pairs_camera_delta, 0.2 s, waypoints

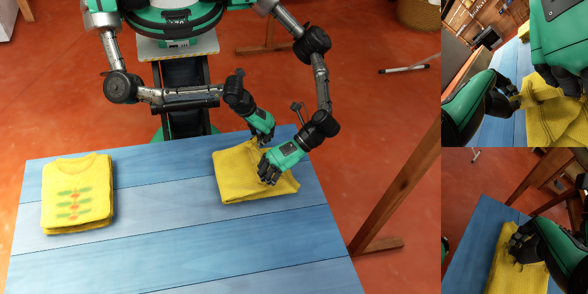R 115 -36 1161, -12 59 80, 99 13 5, 0, tips 15 43 123, 20 57 125, 4 55 125, -13 51 122, -28 52 110. L 136 78 1071, -22 67 70, 87 -18 45, 2, tips 16 -42 122, 20 -59 125, 4 -59 125, -13 -52 122, -27 -55 109. Base. Camera 988, 1 -61 -79

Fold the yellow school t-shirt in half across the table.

R: position x=+12 y=+8 z=+16 rotation rx=+0.1 ry=-0.3 rz=+0.2 thumb thumb_x=+2 thumb_y=+14 thumb_z=-6 index index_x=+0 index_y=-11 index_z=-4 middle middle_x=+0 middle_y=-5 middle_z=-2 ring ring_x=+0 ring_y=+0 ring_z=+0 little little_x=+0 little_y=+0 little_z=+0 | L: position x=+12 y=+9 z=+15 rotation rx=+0.0 ry=-0.4 rz=+0.3 grip=-2 thumb thumb_x=+1 thumb_y=-13 thumb_z=-5 index index_x=+0 index_y=+11 index_z=-4 middle middle_x=+1 middle_y=+5 middle_z=-2 ring ring_x=+0 ring_y=+0 ring_z=+0 | base forward=+0 left=+0 turn_left=+0.0
